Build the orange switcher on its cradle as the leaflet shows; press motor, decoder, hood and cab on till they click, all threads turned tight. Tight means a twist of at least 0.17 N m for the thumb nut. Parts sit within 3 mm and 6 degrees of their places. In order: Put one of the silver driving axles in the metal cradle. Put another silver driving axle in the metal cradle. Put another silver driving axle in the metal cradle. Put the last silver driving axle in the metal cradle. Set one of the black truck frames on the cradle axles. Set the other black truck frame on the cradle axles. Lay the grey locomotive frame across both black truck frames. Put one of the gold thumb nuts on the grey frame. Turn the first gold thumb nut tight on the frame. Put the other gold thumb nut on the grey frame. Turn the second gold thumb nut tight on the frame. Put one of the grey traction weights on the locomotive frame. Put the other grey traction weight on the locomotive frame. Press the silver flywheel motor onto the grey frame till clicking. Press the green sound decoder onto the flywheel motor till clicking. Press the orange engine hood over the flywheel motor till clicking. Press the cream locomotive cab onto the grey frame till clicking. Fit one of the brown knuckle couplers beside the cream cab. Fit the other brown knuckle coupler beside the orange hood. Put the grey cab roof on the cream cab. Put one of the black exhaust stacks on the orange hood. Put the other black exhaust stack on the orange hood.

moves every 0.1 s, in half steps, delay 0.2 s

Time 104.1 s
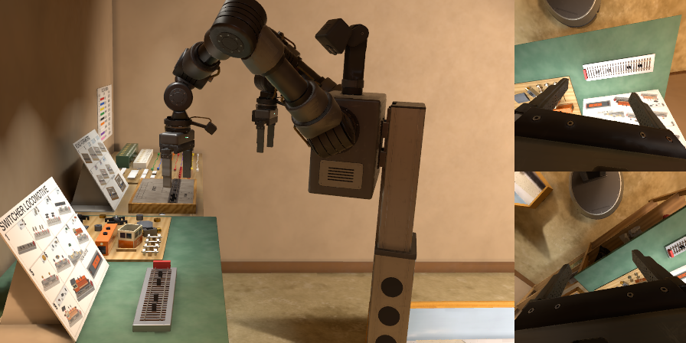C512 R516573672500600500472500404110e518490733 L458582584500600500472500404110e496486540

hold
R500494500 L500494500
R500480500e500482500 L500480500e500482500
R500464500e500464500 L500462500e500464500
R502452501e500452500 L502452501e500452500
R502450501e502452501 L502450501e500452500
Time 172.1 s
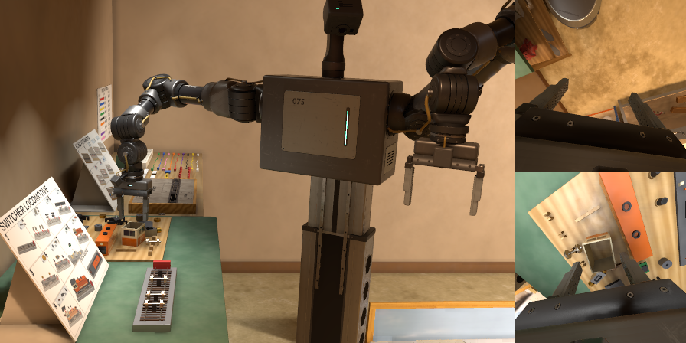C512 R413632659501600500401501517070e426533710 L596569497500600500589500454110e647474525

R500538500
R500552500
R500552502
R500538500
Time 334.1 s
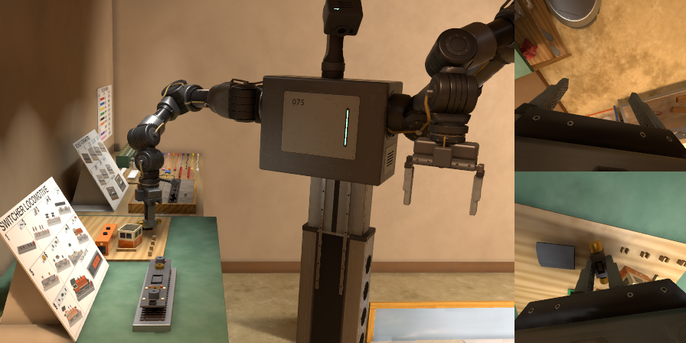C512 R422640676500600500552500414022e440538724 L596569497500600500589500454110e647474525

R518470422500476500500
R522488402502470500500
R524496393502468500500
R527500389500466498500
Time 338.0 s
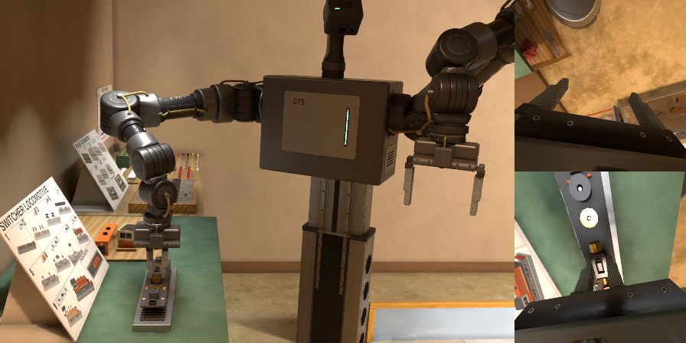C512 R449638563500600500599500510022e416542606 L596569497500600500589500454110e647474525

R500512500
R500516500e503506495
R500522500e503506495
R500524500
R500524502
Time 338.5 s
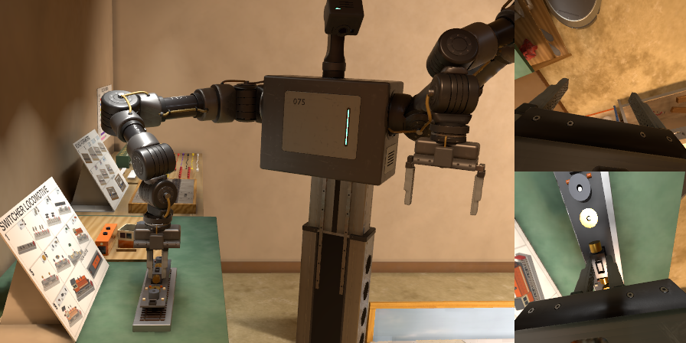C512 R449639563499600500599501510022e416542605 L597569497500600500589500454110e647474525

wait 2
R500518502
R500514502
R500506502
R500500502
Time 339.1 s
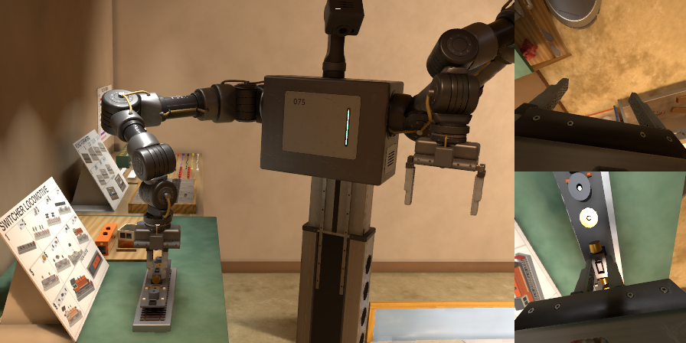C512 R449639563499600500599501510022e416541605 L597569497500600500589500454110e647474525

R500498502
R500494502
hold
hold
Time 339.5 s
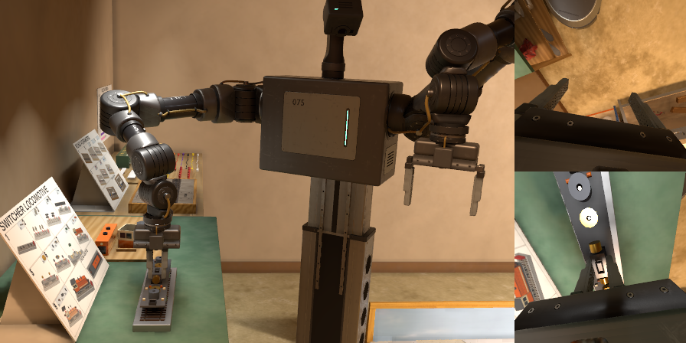C512 R449639563500600500599500510022e416541605 L596569497500600500589500454110e647474525

hold
R502498500
R500502500500500500511
hold
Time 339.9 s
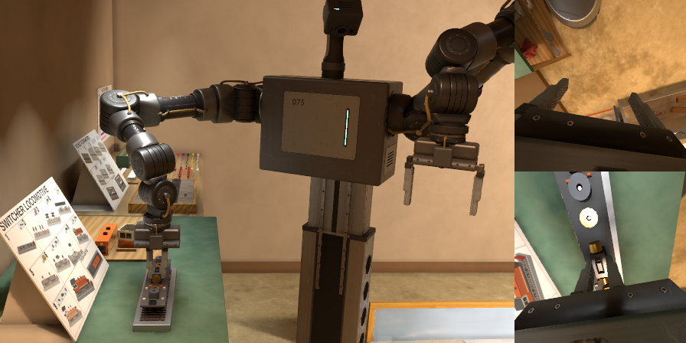C512 R449639563500600500599500510022e416541605 L596569497500600500589500454110e647474525

hold
hold
hold
hold
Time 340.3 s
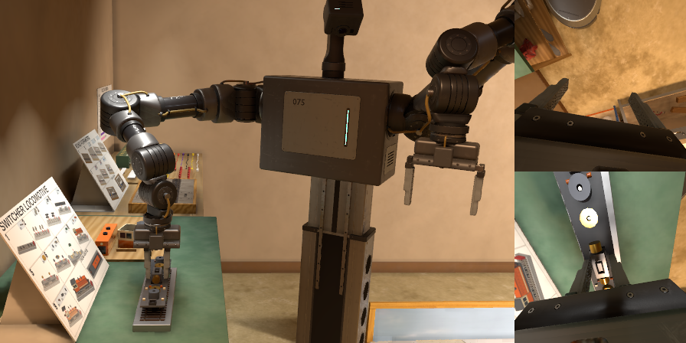C512 R449639563500600500599500510033e416541605 L596569497500600500589500454110e647474525

hold
R502492501
R500480502500500500504
R498464507
R491452514
R484454535
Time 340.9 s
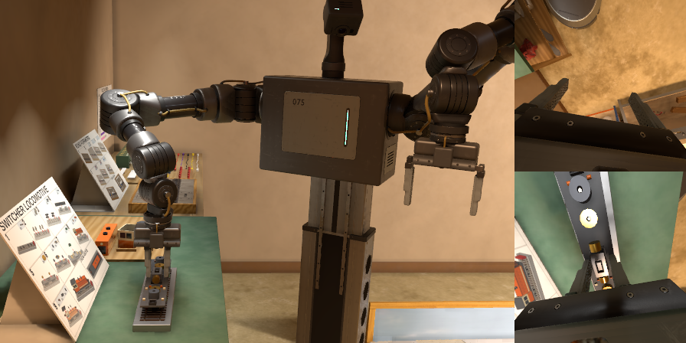C512 R449637563500600500599500510033e416540606 L596569497500600500589500454110e647474525

R474462554
R463480577
R454496591e464492597
R451506602e469498608
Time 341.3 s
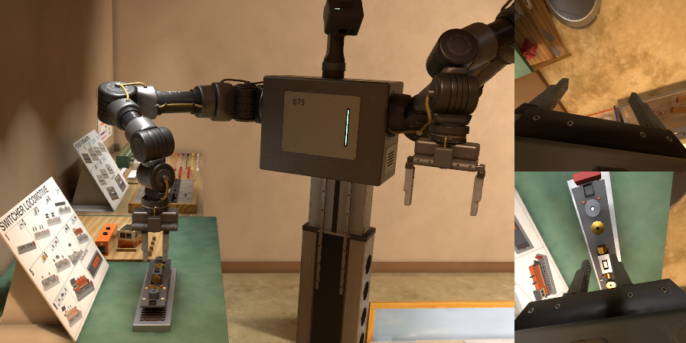C512 R446628570500600500599500510037e412535613 L597569497500600500589500454110e647474525

R449506603
R449506603502502500500
R451508604
R451508602
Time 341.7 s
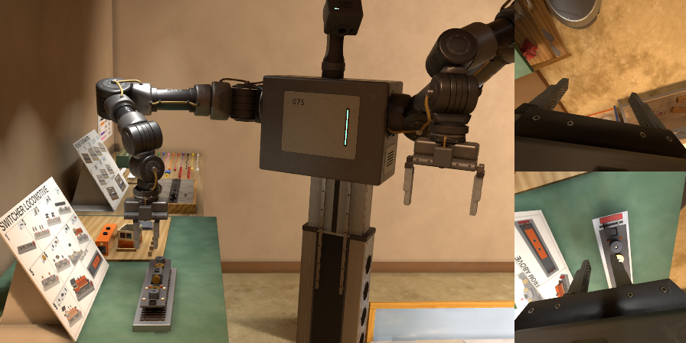C512 R435628592500600500599500510037e405535641 L596569497500600500589500454110e647474525

R449508603
R449508603
R451508602500502500500
R451506602
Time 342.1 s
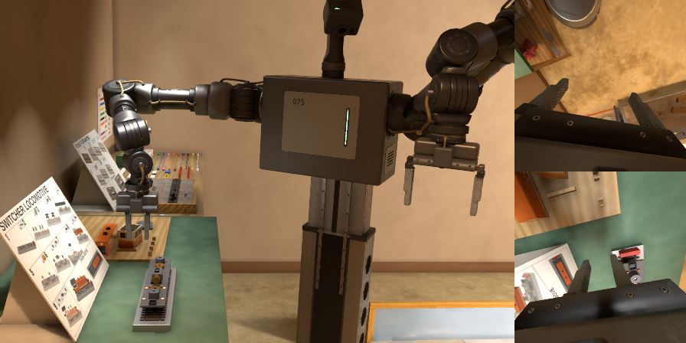C512 R426630610500600500600500510037e405536660 L596569497500600500589500454110e647474525

R451506602
R451508602
R449508603e552510603
R449508603
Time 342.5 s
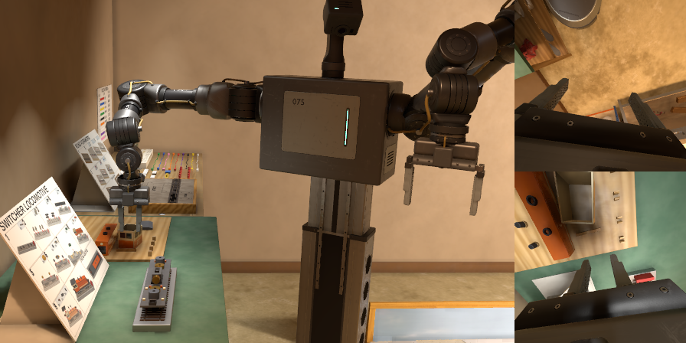C512 R416631631500600500600500509037e411537685 L596569497500600500589500454110e647474525

R450508601500502500500
R451506602
R450506601
R451506602e541504550
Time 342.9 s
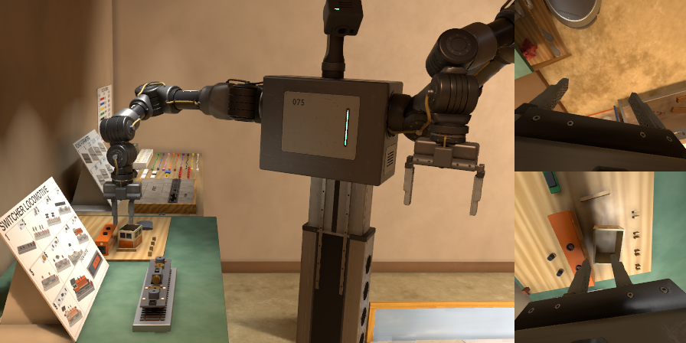C512 R405633654501600500600499508037e424539708 L596569497500600500589500454110e647474525

R452508598e539506544
R457512587
R463518575
R474522554
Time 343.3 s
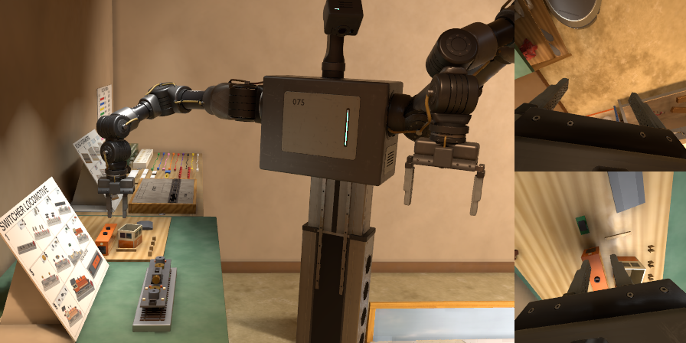C512 R396634672501600500600499508037e430540715 L596569497500600500589500454110e647474525

R483522533500502502500
R493520514
R497516505
R500510500
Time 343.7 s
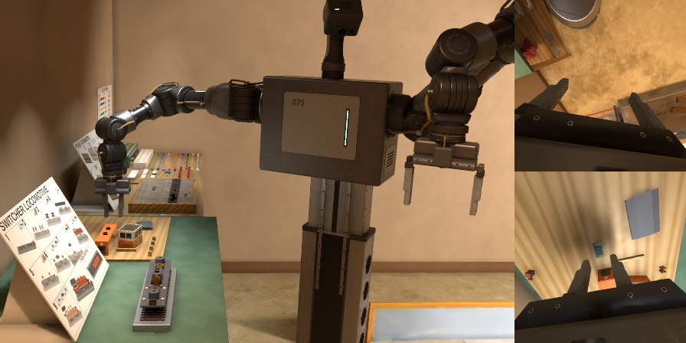C512 R391638684501600500600499508037e432540717 L596569497500600500589500454110e647474526

hold
hold
R500500500
hold
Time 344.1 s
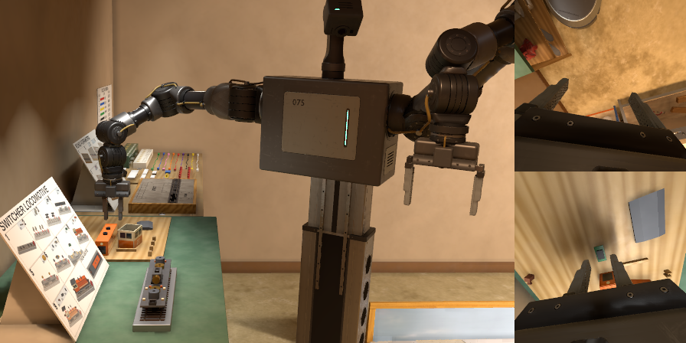C512 R390641684500600500600500507037e431540717 L596569497500600500589500454110e647474526

hold
R500516500500498500500
R500534500500496500500
R500542498
R500540498e491512488
R500530500
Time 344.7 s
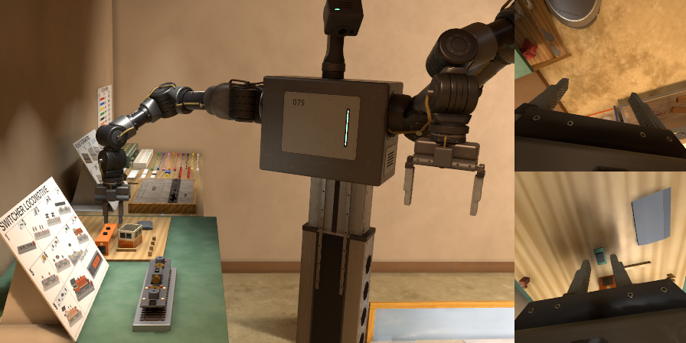C512 R390646684500600500600500509037e429541714 L596569497500600500589500454110e647474526

R500518502
R502508500
hold
R500500500
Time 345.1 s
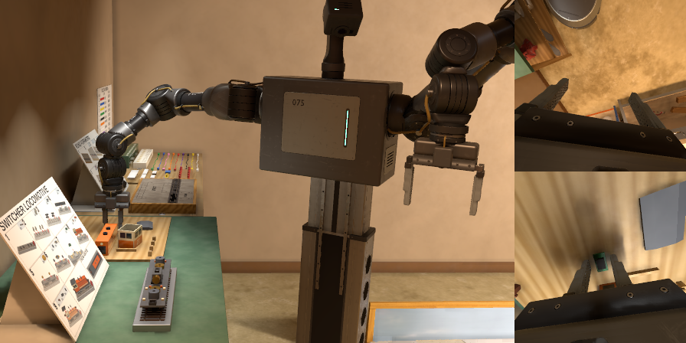C512 R390651684500600500600500509037e428542713 L596569497500600500589500454110e647474526

R500500500500500500473
hold
hold
R500498500
hold
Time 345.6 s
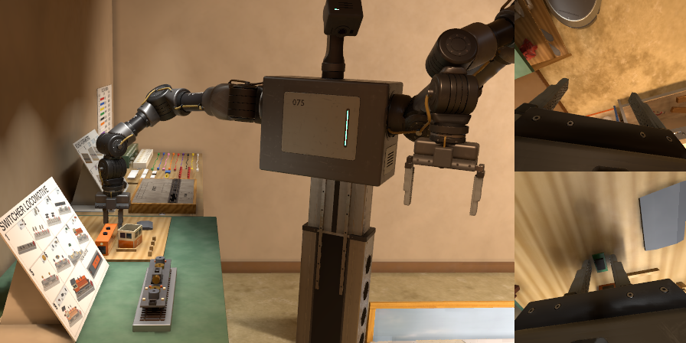C512 R390651684500600500600500509027e428542713 L596569497500600500589500454110e647474526

hold
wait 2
R500490500
R500478500
R501458498
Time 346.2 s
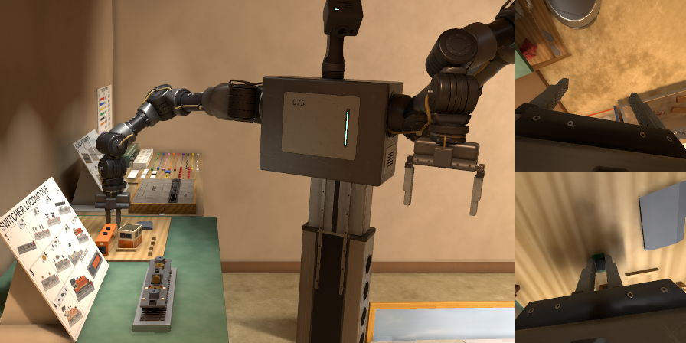C512 R390651684500600500600500509019e428542713 L596569497500600500589500454110e647474526

R504440493
R511434479
R519438460e506494507
R530454437
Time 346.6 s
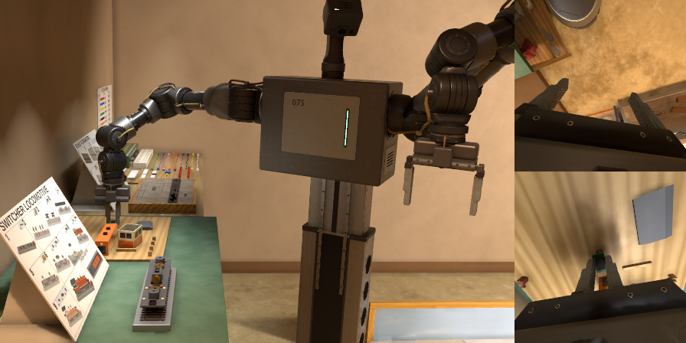C512 R390643684500600500600500509019e431540716 L596569497500600500589500454110e647474526

R539472416e475488475
R547488404
R551494397
R553494395
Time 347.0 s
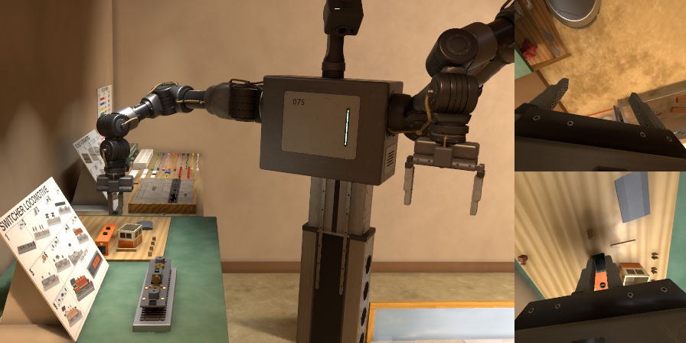C512 R396633672500600500600500509019e430539715 L596569497500600500589500454110e647474525

R553494395500498500500
R553494395
R553496395
R551496397500500498500
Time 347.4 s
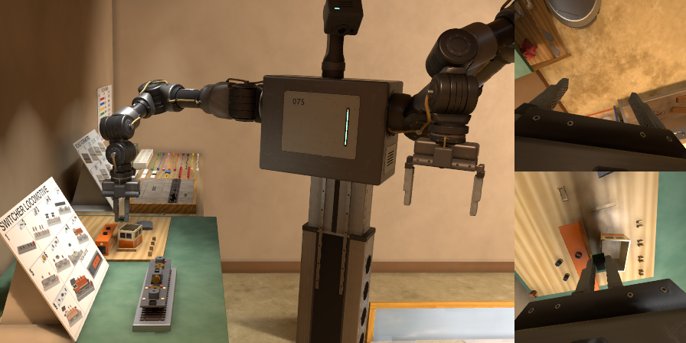C512 R406632651499600500600501509019e421537704 L596569497500600500589500454110e647474525

R551494397
R551494397
R553494395e464496377
R553494395e471492373
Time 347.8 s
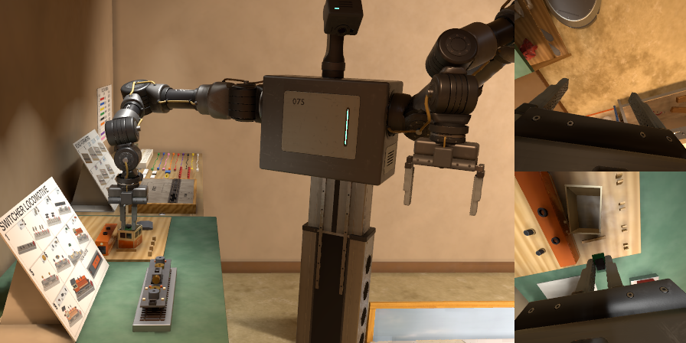C512 R417631630500600501600500510019e411537685 L596569497500600500589500454110e647474525

R551492395
R551494397
R551494397
R551496397
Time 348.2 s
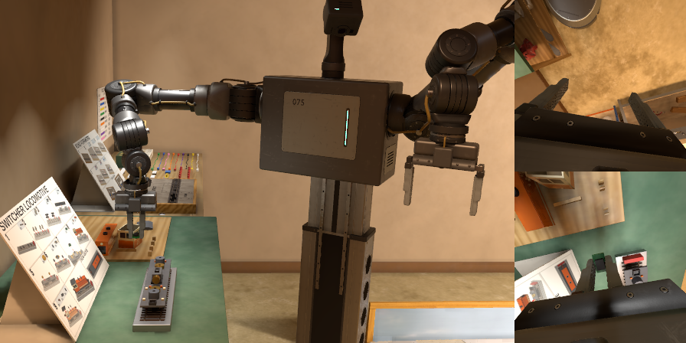C512 R428630606500600500600500510019e405536652 L596569497500600500589500454110e647474525

R551496395500498500500
R549494398e524492379
R550494399e530492386
R546498409e534496401
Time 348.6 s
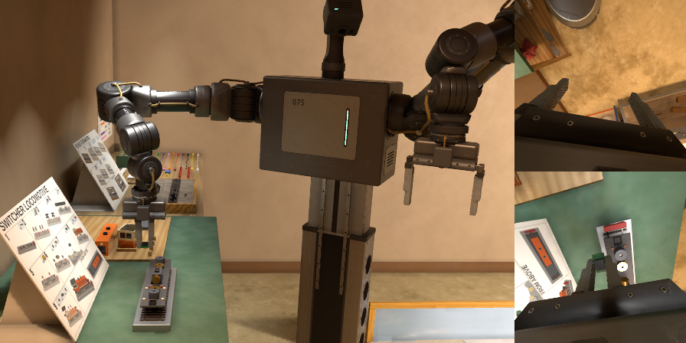C512 R437629588500600501600500510019e406537633 L596569497500600500589500454110e647474525

R541502422
R529504442
R519506460
R509508479
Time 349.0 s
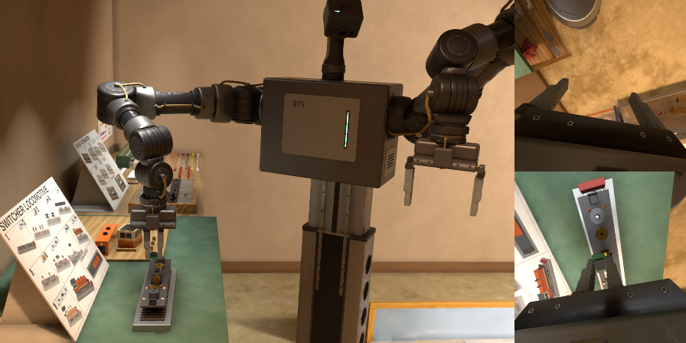C512 R446629569500600501599500510019e413536612 L597569497500600500589500454110e647475526

R503508489
R501506496
hold
R500502500
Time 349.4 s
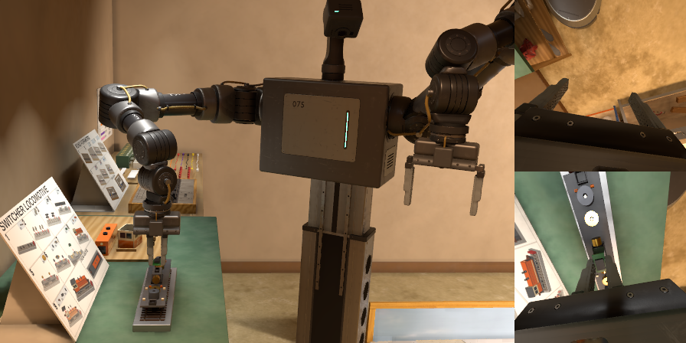C512 R449630563500600501599500510019e415537607 L596569497500600500589500454110e647475526

hold
hold
hold
R500506502
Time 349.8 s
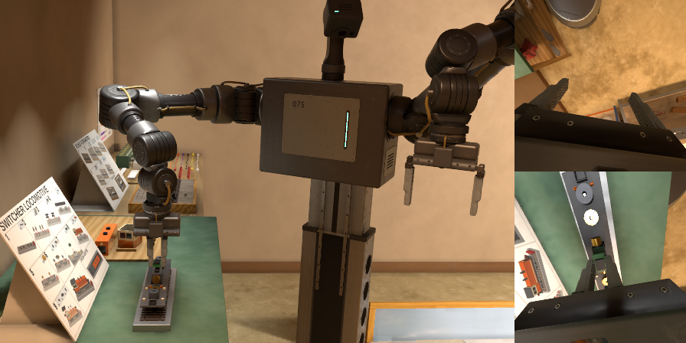C512 R449631563500600500599500510019e416537606 L596569497500600500589500454110e647475526

R501510504500502500500
R501512504
R500510502
R500508500
R500506500
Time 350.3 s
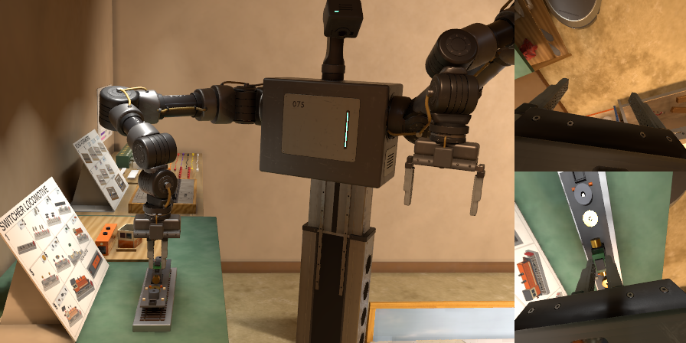C512 R449632564500600500600500510019e415538606 L596569497500600500589500454110e647475526

hold
hold
hold
R500506502
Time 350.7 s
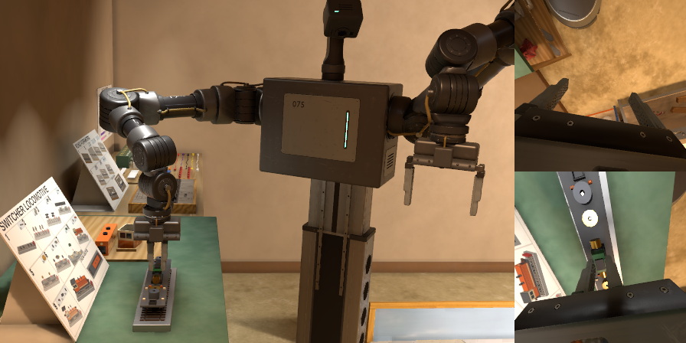C512 R449634563500600500600500510019e416539606 L596569497500600500589500454110e647475526

R500510502
R500514502
R500518502
R500520502
hold
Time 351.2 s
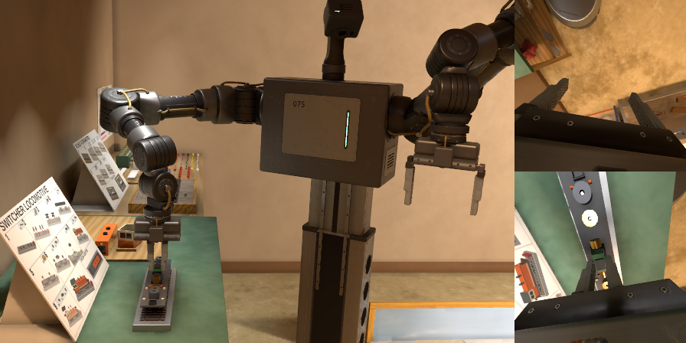C512 R449634563500600500600500510019e416540606 L597569497500600500589500454110e647475526

hold
R500516502
R500510502
R500506502
R500500502
R500498502
R500496502500500500500
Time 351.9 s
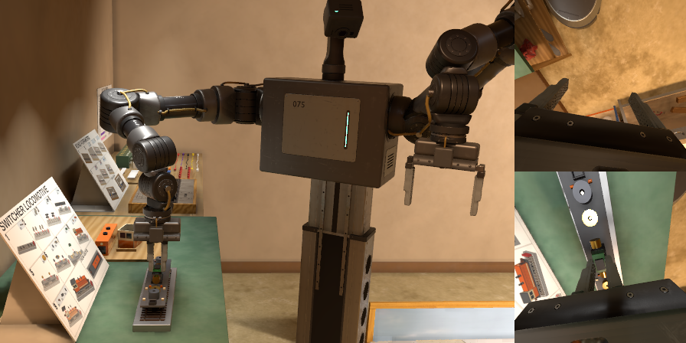C512 R449634563500600500600500510019e416540606 L597569497500600500589500454110e647475526

R500494502
hold
hold
R500498502
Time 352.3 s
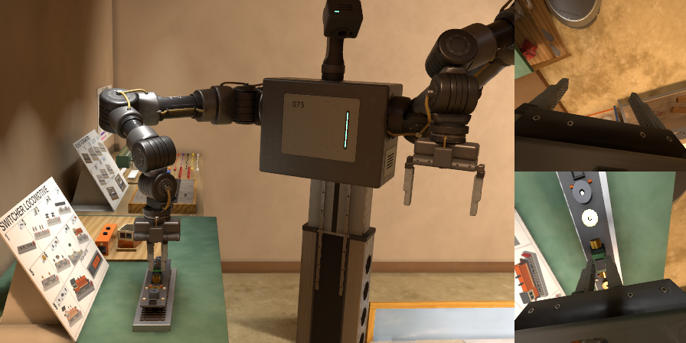C512 R449634563500600500600500510019e415540607 L596569497500600500589500454110e647475526

R500500502500500500511
R500502502
hold
hold
hold
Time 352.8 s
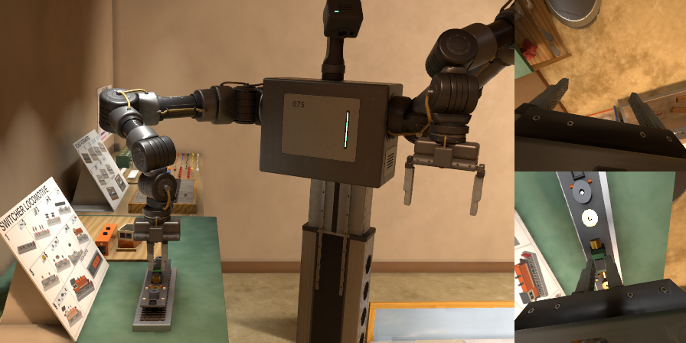C512 R449634564500600500600500510026e415540607 L596569497500600500589500454110e647475526

hold
R500490500
R499480502500500500514
R492468510
R485462522e489460523 Le500500500
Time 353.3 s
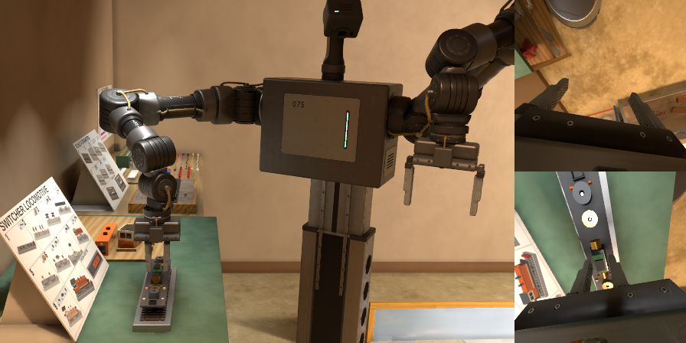C512 R449634564500600500600500510030e415540607 L596569497500600500589500454110e647475526

R473464543e480452544
R462474563e473464566
R450488582
R442500592
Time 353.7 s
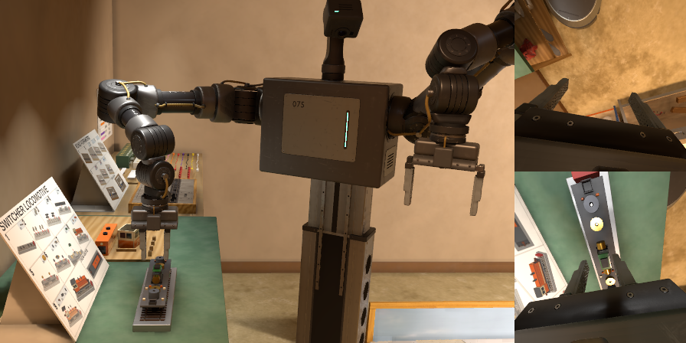C512 R446627568500600500600500510044e413533612 L596569497500600500589500454110e647475526

R439504595
R439504597
R441504597
R441504597
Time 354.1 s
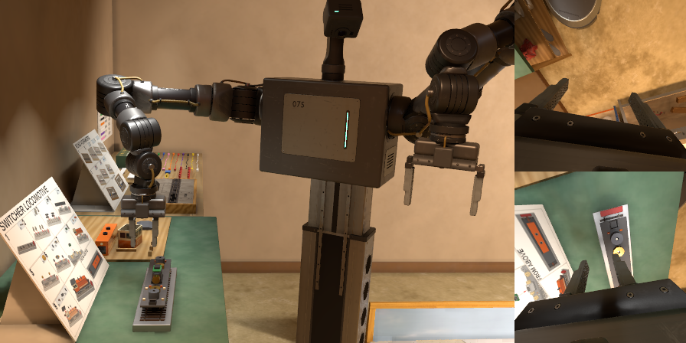C512 R435626586500600500600500510044e406532633 L596569497500600500589500454110e647475526

R441504595
R439504595
R439504595
R439504595
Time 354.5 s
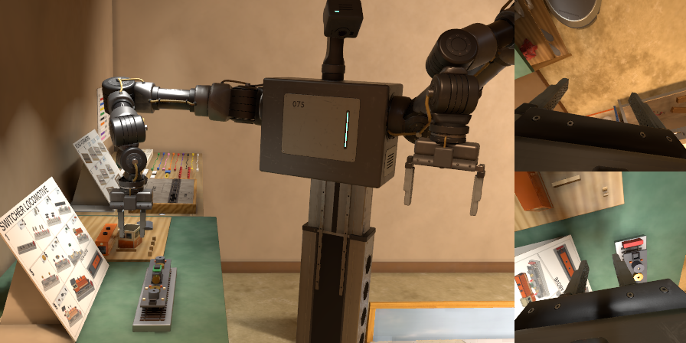C512 R422627607500600500600500510044e405535664 L596569497500600500589500454110e647475526

R441504595
R441504597
R441506595
R442506590
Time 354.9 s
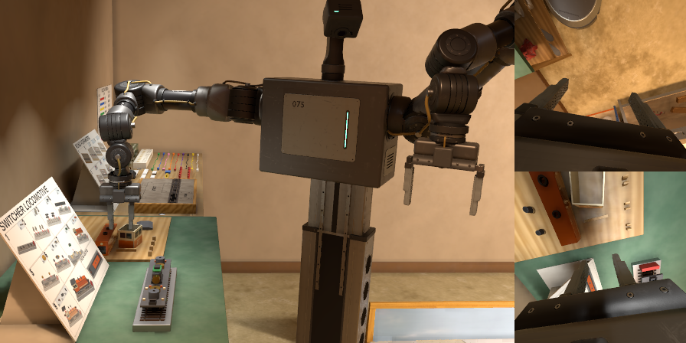C512 R411627624501600500600499510044e409537680 L596569497500600500589500454110e647475526

R448508583
R457510570
R467512551
R477512534500502502500
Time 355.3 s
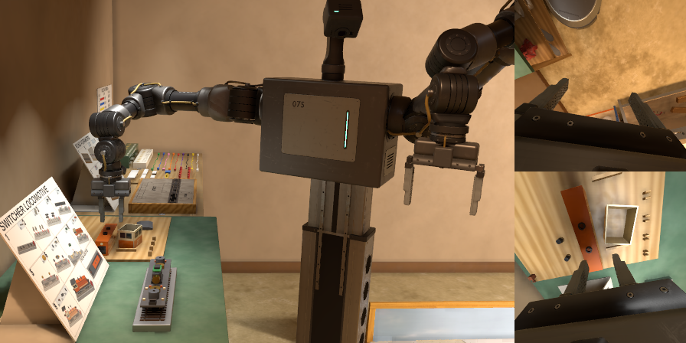C512 R399629643501600500600499510044e416539697 L596569497500600500589500454110e647475526

R486510520
R494508510
R497506505
hold
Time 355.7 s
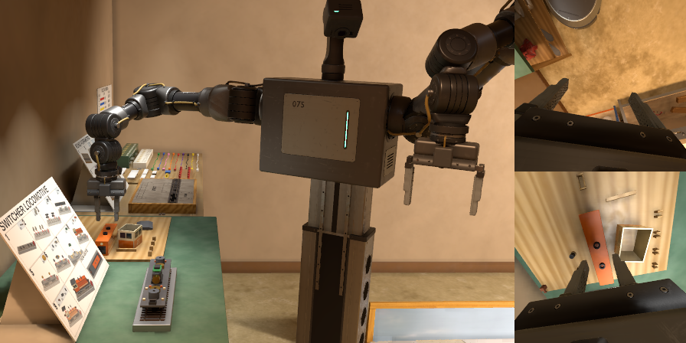C512 R394631651500600500600500509044e419540701 L596569497500600500589500454110e647475526

R500502500
hold
hold
hold
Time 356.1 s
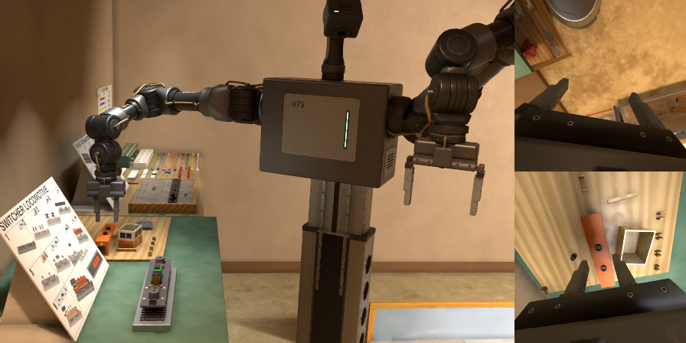C512 R394632651500600500600500509044e419540701 L596569497500600500589500454110e647475526

R500512500
R500528500
R502546500
R502554500
R500548502
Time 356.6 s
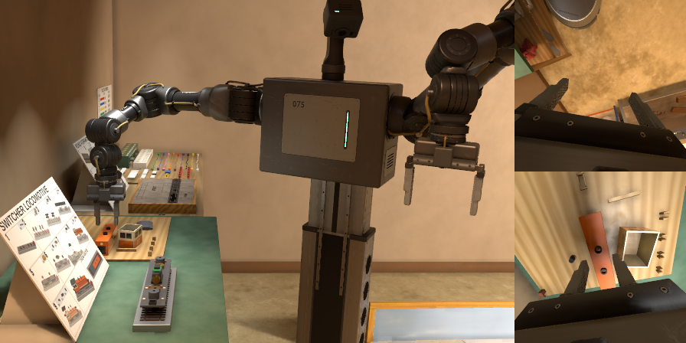C512 R394636651500600500600500509044e419540700 L596569497500600500589500454110e647475526

R500536500
R500522500
R500514500
hold
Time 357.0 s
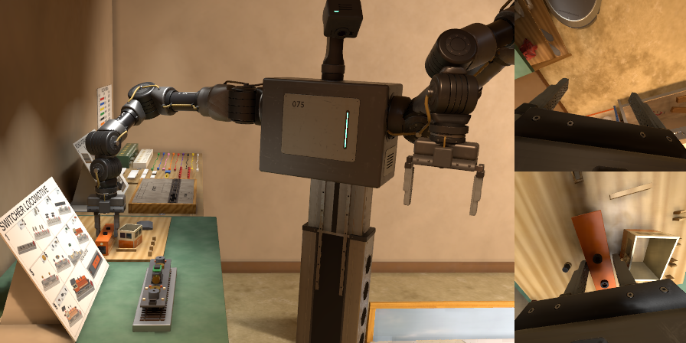C512 R394645651500600500600500509044e416540696 L596569497500600500589500454110e647475526

hold
hold
R500500500500500500482
hold
hold
